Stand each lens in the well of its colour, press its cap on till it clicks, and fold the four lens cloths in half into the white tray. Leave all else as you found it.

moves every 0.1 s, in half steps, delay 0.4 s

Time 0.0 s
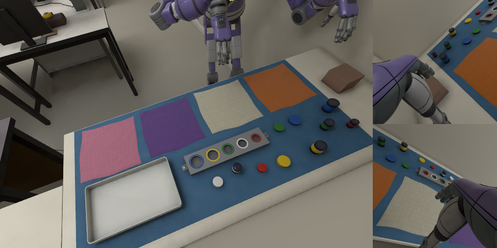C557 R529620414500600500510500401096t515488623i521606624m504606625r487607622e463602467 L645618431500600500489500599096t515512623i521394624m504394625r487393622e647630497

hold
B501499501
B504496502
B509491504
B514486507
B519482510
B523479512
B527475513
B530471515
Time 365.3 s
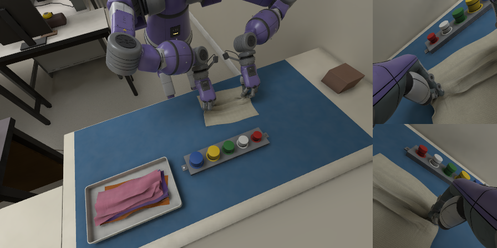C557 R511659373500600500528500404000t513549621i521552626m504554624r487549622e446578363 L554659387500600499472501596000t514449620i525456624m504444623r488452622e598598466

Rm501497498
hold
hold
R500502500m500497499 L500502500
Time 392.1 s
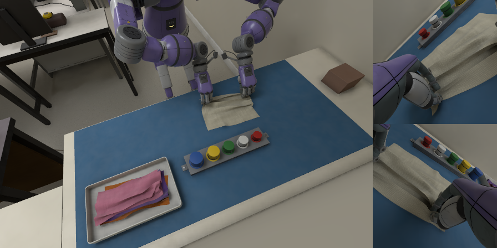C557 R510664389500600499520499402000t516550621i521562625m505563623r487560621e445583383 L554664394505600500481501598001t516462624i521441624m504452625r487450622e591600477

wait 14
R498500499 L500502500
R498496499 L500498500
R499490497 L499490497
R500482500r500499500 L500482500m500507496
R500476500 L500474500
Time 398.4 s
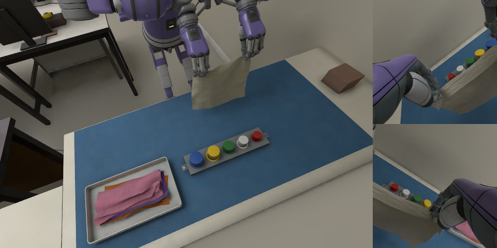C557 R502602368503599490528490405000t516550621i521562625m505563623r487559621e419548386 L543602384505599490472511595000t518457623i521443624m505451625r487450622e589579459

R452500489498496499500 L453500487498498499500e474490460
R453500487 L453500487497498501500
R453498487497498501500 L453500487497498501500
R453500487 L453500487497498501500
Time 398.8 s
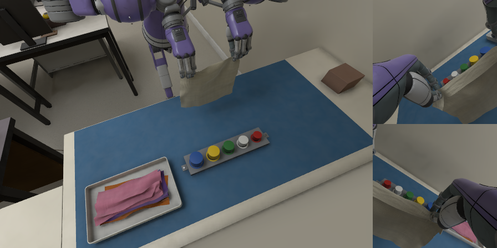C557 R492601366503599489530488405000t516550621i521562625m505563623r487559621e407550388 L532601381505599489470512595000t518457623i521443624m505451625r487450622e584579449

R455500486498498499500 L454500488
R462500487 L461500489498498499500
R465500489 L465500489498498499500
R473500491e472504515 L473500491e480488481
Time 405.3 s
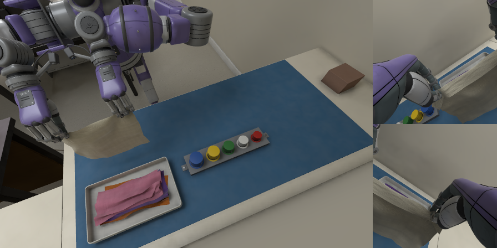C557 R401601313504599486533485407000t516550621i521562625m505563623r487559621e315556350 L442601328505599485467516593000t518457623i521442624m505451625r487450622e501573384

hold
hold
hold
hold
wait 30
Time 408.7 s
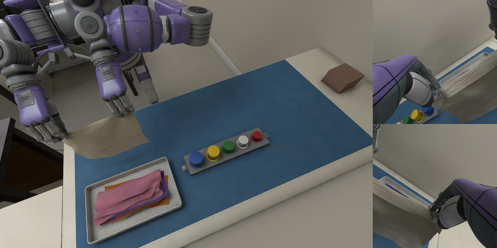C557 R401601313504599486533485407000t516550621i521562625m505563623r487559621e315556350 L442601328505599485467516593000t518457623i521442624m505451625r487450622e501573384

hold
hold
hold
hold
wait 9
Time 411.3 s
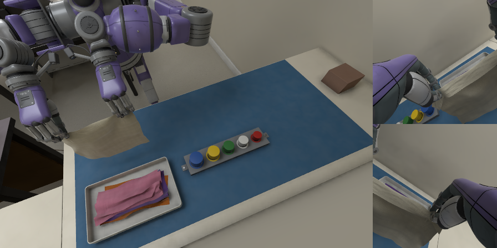C557 R401601313504599486533485407000t516550621i521562625m505563623r487559621e315556350 L442601328505599485467516593000t518457623i521442624m505451625r487450622e501573384

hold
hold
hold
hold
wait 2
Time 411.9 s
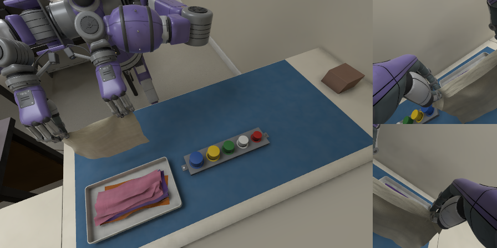C557 R401601313504599486533485407000t516550621i521562625m505563623r487559621e315556350 L442601328505599485467516593000t518457623i521442624m505451625r487450622e501573384

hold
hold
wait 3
R502502496 L502502496
R504506493 L504504493
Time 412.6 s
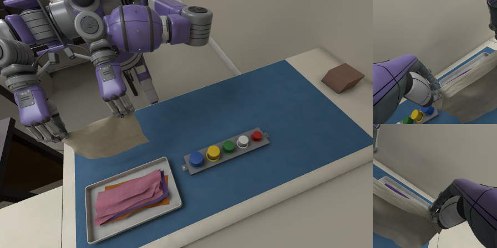C557 R401601313504599486533485407000t516550621i521562625m505563623r487559621e315556350 L442601328505599485467516593000t518457623i521442624m505451625r487450622e501573384

R507510490 L507508490
R509514487 L509512487
R511516483 L513514484
R511518479 L514514478
R514518473 L515516474
R517520471 L517516471
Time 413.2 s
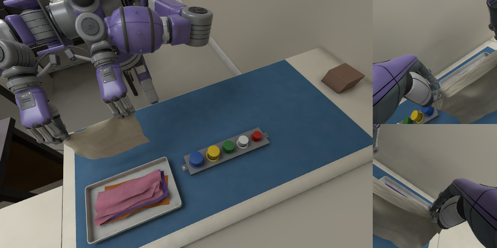C557 R402602311504599486533485407000t516550621i521562625m505563623r487559621e316556349 L443602327505599485467516593000t518457623i521442624m505451625r487450622e501574384

R518518469 L516514468
R516516468 L517512466
R515510465 L515512465
R515508463 L516508463
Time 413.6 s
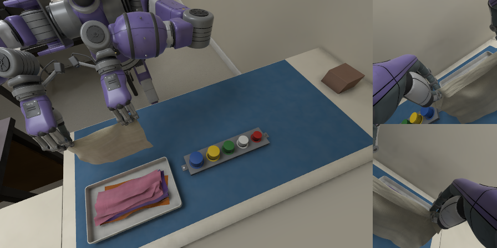C557 R404605308504599486533485407000t516550621i521562625m505563623r487559621e319557347 L445604323505599485467516593000t518457623i521442624m505451625r487450622e502576385

R515506463 L515506463e496496495
R515506463 L515504463
R515506463e521500490 L515504463
R514506460e522496491 L516506461
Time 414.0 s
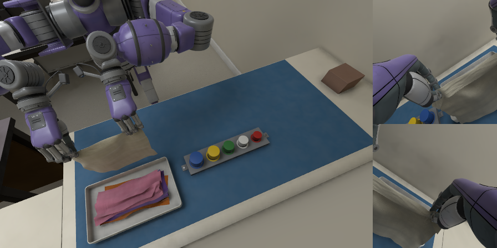C557 R408609300504599486533486407000t516550621i521562625m505563623r487559621e323559344 L449607315505599485467516593000t518457623i521442624m505451625r487450622e501578385

R513508462 L515510463
R512512463 L513514466
R513518466 L513516466
R512522468 L513522466
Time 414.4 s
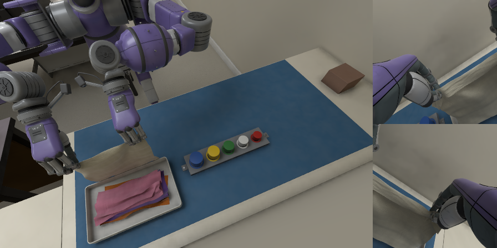C557 R411610292504599486533486407000t516550621i521562625m505563623r487559621e327560342 L452608307505599485467516593000t518457623i521442624m505451625r487450622e500577384

R513526471 L512524468
R511524470 L511526470
R510528471 L512528472
R510528471 L512528472
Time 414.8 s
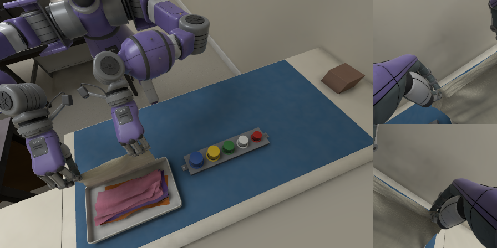C557 R413612285504599486533486407000t516550621i521562625m505563623r487559621e332560340 L454610301505599485467515593000t518457623i521442624m505451625r487450622e498579382

R509530473 L509528473
R509530473 L509530473
R509530473 L511530474
R511530474498498499500 L511530474e489508495
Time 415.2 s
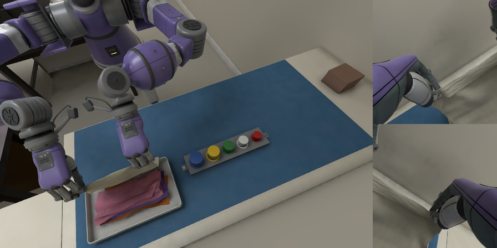C557 R416618278504599486533486407000t516550621i521562625m505563623r487559621e336563337 L457616294505599485467515593000t518457623i521442624m505451625r487450622e496582381

R509530473 L511530474e488508494
R509530473 L511528474498498499500e486508493
R508530475 L508530475
R510530476 L509528473
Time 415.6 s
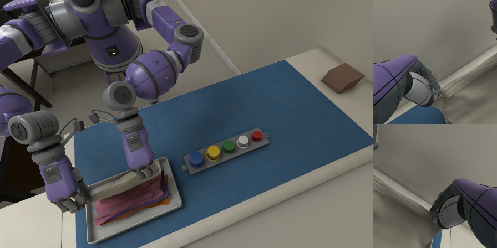C557 R418624273504599486533485407000t516550621i521562625m505563623r487559621e340567336 L459622288505599485467516593000t518456623i521442624m505451625r487450622e493585379

R511530474 L511530474
R509530473 L511530474
R507526477 L509526478
R507522481 L506522480
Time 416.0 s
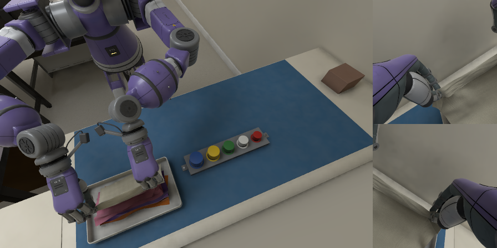C557 R420630267504599486534485407000t516550621i521562625m505563623r487559621e345570334 L461629282506599485466516593000t518456623i521442624m505451625r487450622e490586377

R505518485 L505516485
R505514487 L506514488
R503510490 L505510489
R503508495 L503508495
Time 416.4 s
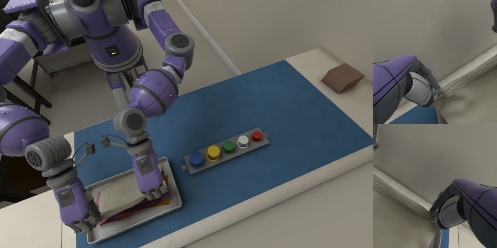C557 R422636262504599486534485407000t516550621i521562625m505563623r487559621e350574333 L463635277506599485466516593000t518456623i521442624m505451625r487450622e486589375

R502504496 L499504497
hold
hold
hold
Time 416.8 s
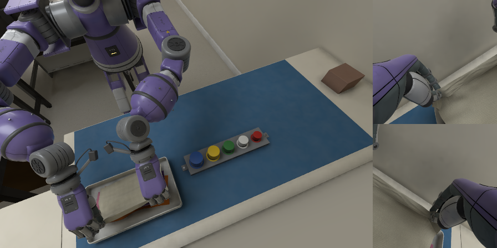C557 R422639259504599486534485407000t516550621i521562625m505563623r487559621e353577333 L464637275506599485466516593000t518456623i521442624m505451625r487450622e483590374

hold
hold
hold
hold
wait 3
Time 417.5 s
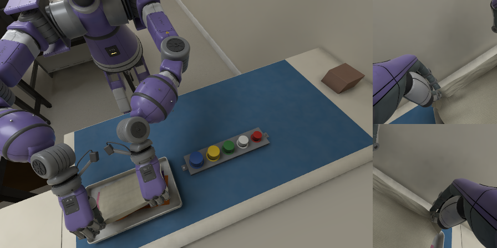C557 R423640259504599485534485407000t516550621i521562625m505563623r487559621e354577333 L464638274506599485466516593000t518456623i521442624m505451625r487450622e482591374

hold
hold
hold
hold
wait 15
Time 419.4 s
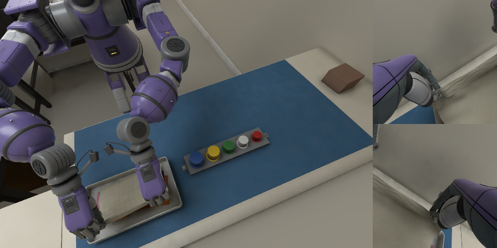C557 R423640259504599485534485407000t516550621i521562625m505563623r487559621e354577333 L464638274506599485466516593000t518456623i521442624m505451625r487450622e482591374

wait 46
R498500504502500501500 L500500504502500501500
R497500505 L499500506
R495500509 L495500509
R495502511 L494500512
R493502514502500501500 L492502516502500501500
R491500518504500502500 L494502517
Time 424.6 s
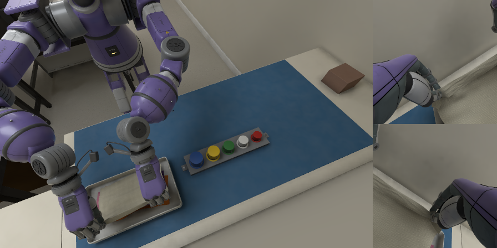C557 R423640259504599486534485407000t516550621i521562625m505563623r487559621e354577333 L464638274506599485466516593000t518456623i521442624m505451625r487450622e483591374

R489500521 L490504520504500502500
R488502523504500502500 L488504523
R488504523 L487506525504500502500
R490504524504500500500 L490508524504500500500e512498506
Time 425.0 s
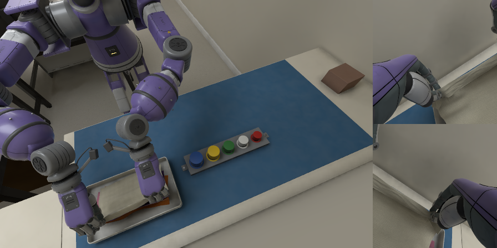C557 R422640261504599487534486407000t516550621i521562625m505563623r487559621e352576333 L463638277505599486466515593000t518456623i521442624m505451625r487450622e484591375

R490508524 L491510522504500502500
R488510523504500502500 L491510522504500502500
R489514521504500502500 L489510521504500502500
R489514521504500502500e487496503 L489512521504500502500
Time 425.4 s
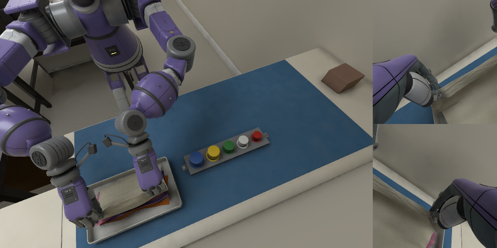C557 R419640266503599488534488407000t516550621i521562625m505563623r487559621e348576334 L461639281504599487466513593000t518456623i521442624m505451625r487450622e487592377

R489516521504500502500e490498502 L489514521504500500500
R491514522504500502500e490498502 L489514521504500500500
R489516521504500502500 L490514520504500502500
R490516520504500502500 L492516521504500502500
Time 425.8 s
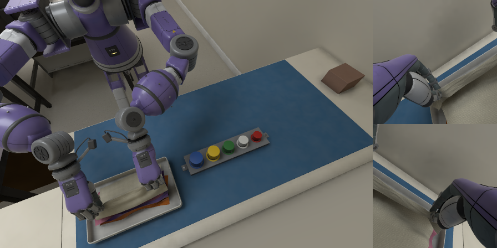C557 R417642271502600491534490407000t516550621i521562625m505563623r487559621e344576334 L458641286503599490466511593000t518456623i521442624m505451625r487450622e489592378

R490516520 L490514520504500502500
R492518521504500500500 L490516520504500502500
R490518520504500500500 L490518520504500502500
R490518520504500502500 L492518521
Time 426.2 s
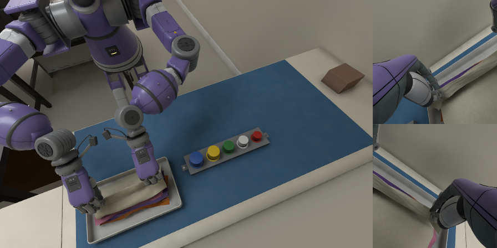C557 R415646276501600493534493406000t516550621i521562625m505563623r487559621e342575335 L456644291503600492466508594000t518456623i521442624m505451625r487450622e491594379

R490518520504500502500 L492518521504500502500
R492518521 L492518521
R492522516504500502500 L492520516504500500500
R494524512 L495522511504500500500e499502502
